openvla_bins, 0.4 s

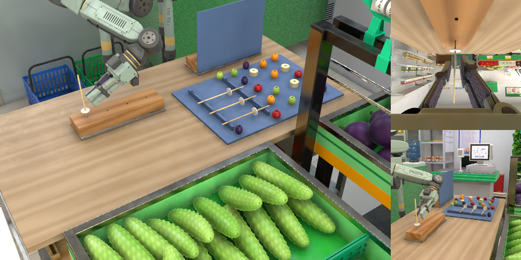R -317 -107 1482, -72 69 -6, 54 51 -67, 20. Base. Camera 934, -1 -79 -61

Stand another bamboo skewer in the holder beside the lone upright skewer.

209 102 149 162 162 85 42 128 128 128
